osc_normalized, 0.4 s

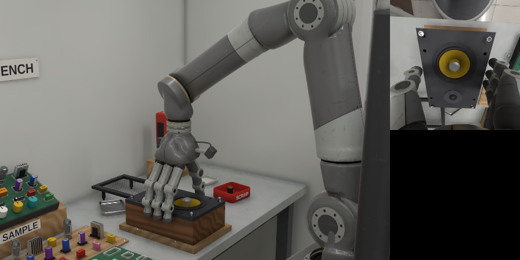R 489 19 885, 0 0 -100, -12 99 0, 151, tips 0 -90 176, 30 85 179, 0 85 179, -30 85 179. Base. Camera -342 869 1341, 66 -72 -23, -74 -68 1

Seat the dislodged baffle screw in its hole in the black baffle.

[0.000, 0.001, 0.067, 0.000, 0.000, 0.000, -1.00, 0.000, 0.006, 0.000, 0.000, 0.000, 0.000, 0.000, 0.000, 0.000, 0.000, 0.007, -0.004, 0.000, 0.000, 0.000]
